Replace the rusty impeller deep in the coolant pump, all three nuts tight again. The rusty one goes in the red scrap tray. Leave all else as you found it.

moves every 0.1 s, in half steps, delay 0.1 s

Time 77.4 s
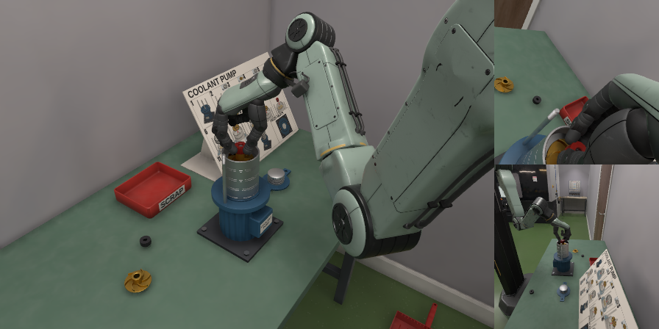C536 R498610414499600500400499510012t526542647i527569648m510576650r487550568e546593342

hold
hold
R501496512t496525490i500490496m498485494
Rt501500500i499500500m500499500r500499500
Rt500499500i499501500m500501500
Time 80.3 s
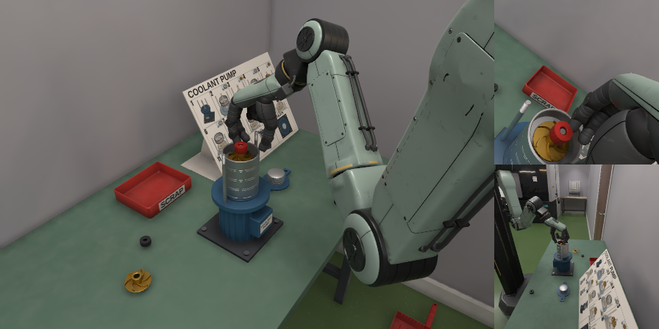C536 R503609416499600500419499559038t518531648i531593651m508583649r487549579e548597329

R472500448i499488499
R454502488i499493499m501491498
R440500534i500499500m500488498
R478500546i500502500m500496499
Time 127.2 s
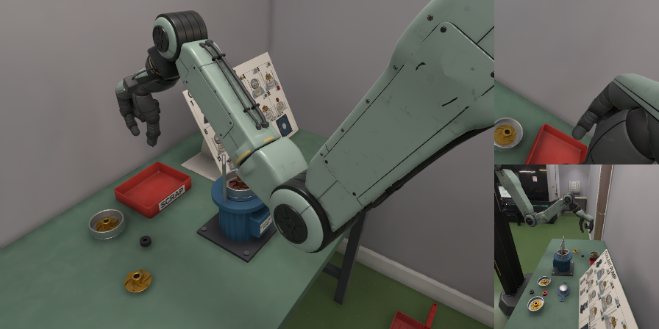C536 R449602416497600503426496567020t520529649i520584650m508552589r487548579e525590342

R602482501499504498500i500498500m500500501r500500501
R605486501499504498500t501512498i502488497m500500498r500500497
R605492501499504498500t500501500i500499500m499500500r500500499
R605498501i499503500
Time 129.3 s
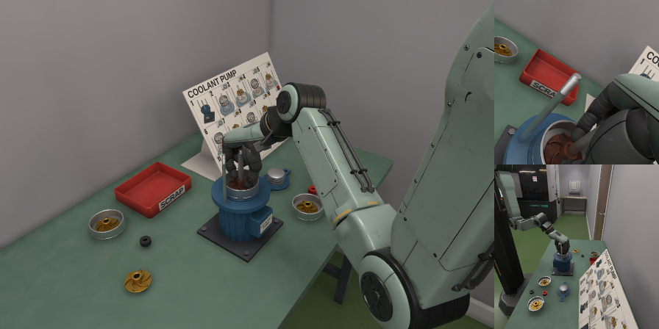C536 R498632416497600503430496572012t520534649i521579650m508552590r487548580e550598317

Rt500505500i500497501
Rt500499500i500497501
Ri500498500
Rt501509497i501492497m500500498r500500499
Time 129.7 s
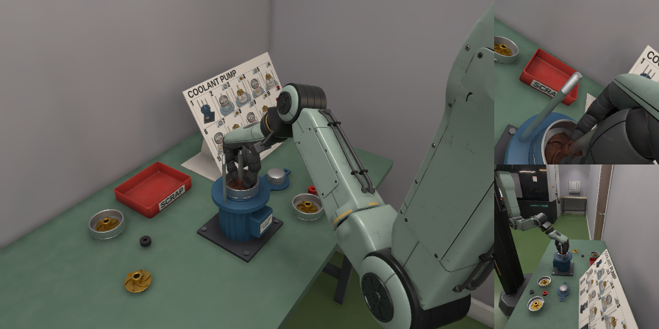C536 R499632416497600503430496572009t520536649i521576651m508552590r487548580e550598317

Rt501519495i502485495m500500496r500500496
R498502497t502525492i503479492
R498502497m500500496r500500496
Rt504524492m500500496r500500497
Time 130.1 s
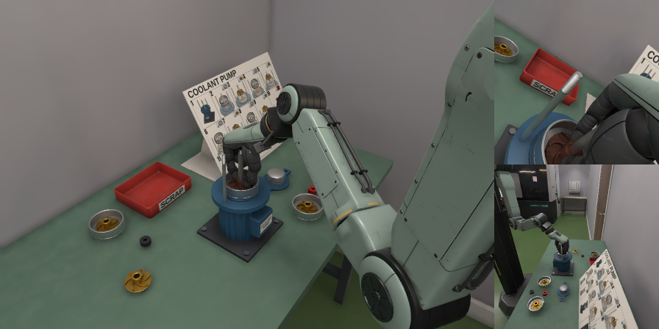C536 R499632416497600503430496572006t518538648i521574649m508553587r487548576e550598317

Rr500500497
Rm500500496r500500497
Rr500501497
hold
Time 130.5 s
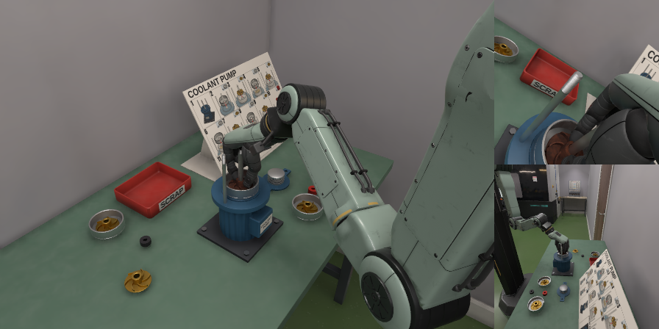C536 R499632416497600502430496572006t518539648i521574649m508554584r487549572e550598317

Rt505524492m500500496r500501497
hold
R498502497
Rm500500496r500501498
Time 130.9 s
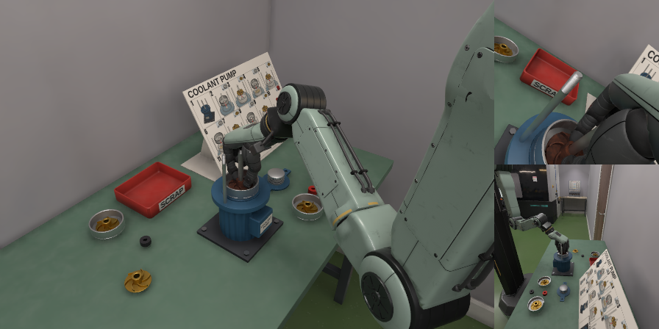C536 R499632416497600502430496572006t518539648i521574649m508554581r487550569e550598317

R498500497
hold
R498496497m500500497r500501499
R498490497
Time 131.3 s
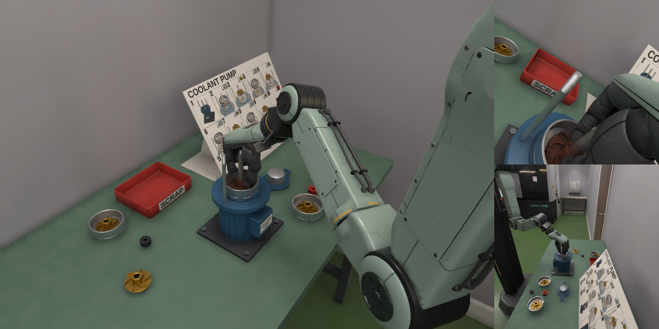C536 R499632416497600502430496572006t518539648i521574649m508554579r487551567e550598317

R498482497
R498472497
R498458497
R496444498
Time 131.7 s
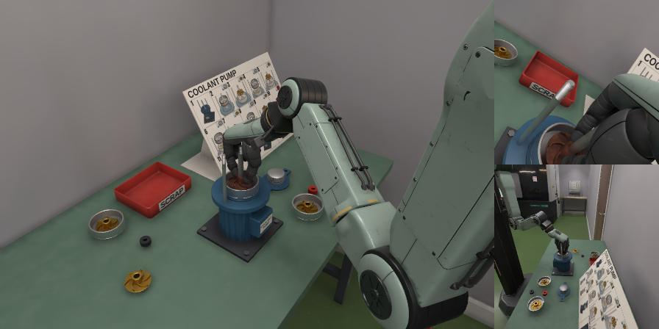C536 R499627415497600502430496572006t518539648i521574649m508554577r487551567e550598318

R496428498
R499418498
R497416500t506523492
R497420500
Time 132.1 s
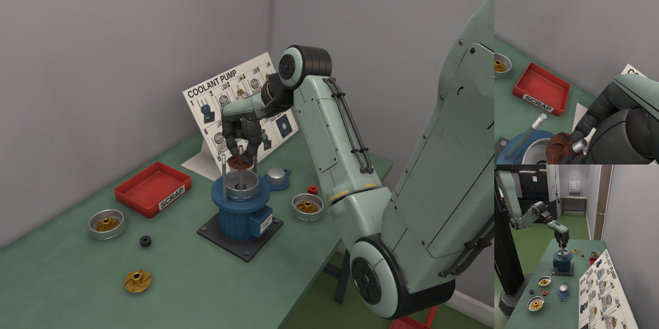C536 R498611415497600503430496572006t518539648i521574649m508554576r487551567e548597324

R500434500
R500450500
R498472501
R498490501
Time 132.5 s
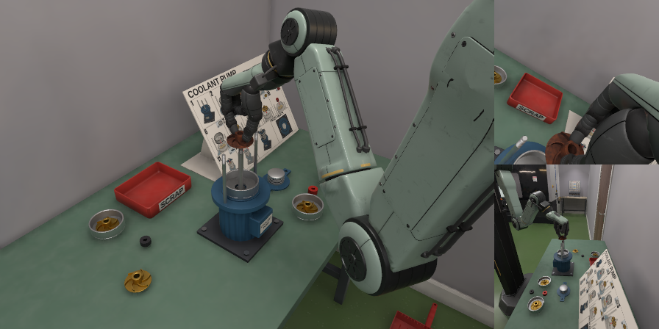C536 R498600415497600504430496572006t520539649i521574649m508554576r487551567e546596329

hold
hold
R483500508500502500500
R465500520500506500500
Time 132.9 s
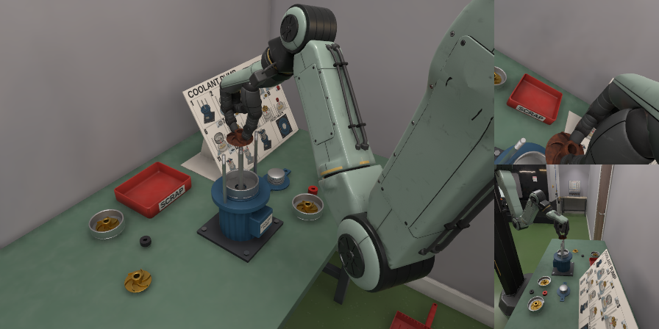C536 R497600416497600503431496572006t520539649i521574649m508554576r487551567e545596331

R448502528500506500500
R436504535500506500500
R424508542500506500500
R415510544501506502500
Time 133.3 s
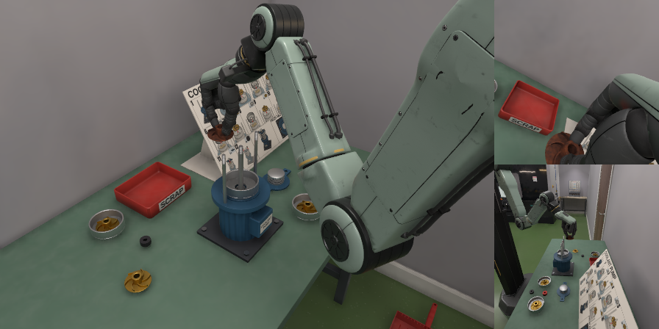C536 R483601424498600502434497575006t520539649i521574649m508554576r487551567e539593339

R414516545501506502500
R415522544501506502500
R418530544503506500500
R419538543503506500500
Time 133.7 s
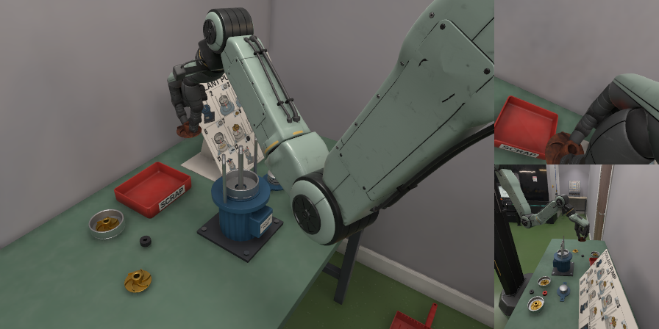C536 R464607434498600502438497578006t520539649i521574649m508554576r487551567e529588347

R423548541502506503500
R429556539502506503500
R438566534504506502500
R447576529504506502500
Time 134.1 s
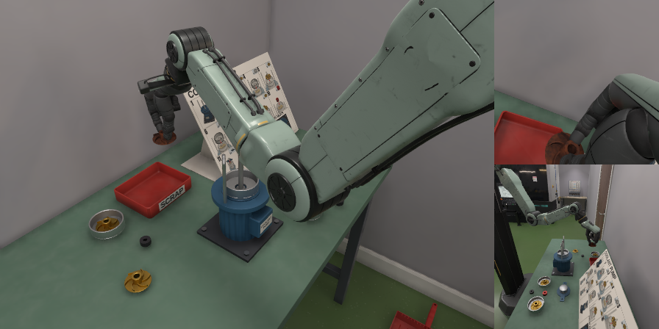C536 R448619443498600502441497581006t520539649i521574649m508554576r487551567e521583353

R457586523501506502500
R465590517501506502500
R477586510504506502500
R489580506504506502500
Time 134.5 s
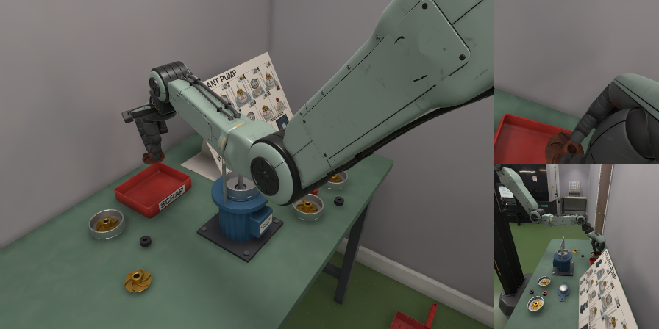C536 R440639447499600502445497583006t520539649i521574649m508554576r487551567e516580356

R495566504502506503500
R498550501501504502500
R500528500
R500508500503502500500
